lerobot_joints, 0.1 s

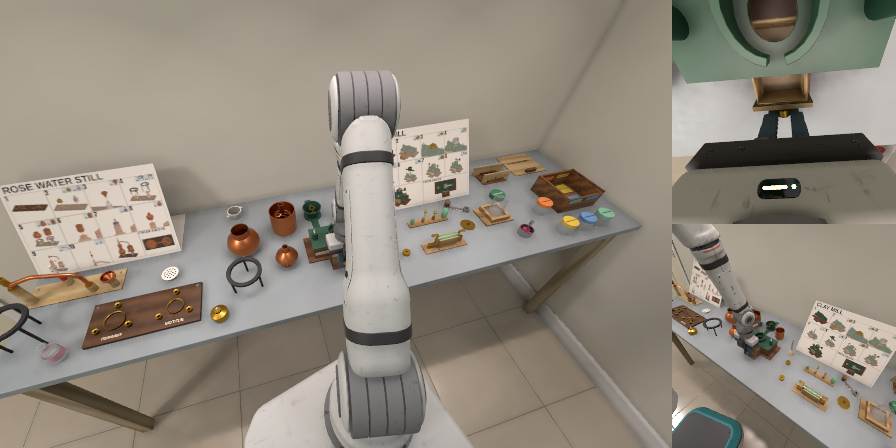R joints 26 42 121 -1 20 -11, 451 -191 36, -3 1 -100, -24 -97 0, 16. Torso joints 518. Base. Camera -7 110 789, 59 -35 -73, -50 -86 0
{"j1.pos": 25.9, "j2.pos": 41.8, "j3.pos": 120.6, "j4.pos": -0.9, "j5.pos": 19.6, "j6.pos": -10.9, "grip.pos": 15, "t1.pos": 517.9, "forward.pos": 0.0, "left.pos": 0.0, "turn_left.pos": 0.0}

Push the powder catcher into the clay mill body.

{"j1.pos": 25.5, "j2.pos": 43.0, "j3.pos": 117.5, "j4.pos": -0.4, "j5.pos": 20.5, "j6.pos": -11.0, "grip.pos": 7, "t1.pos": 517.9, "forward.pos": 0.0, "left.pos": 0.0, "turn_left.pos": 0.0}
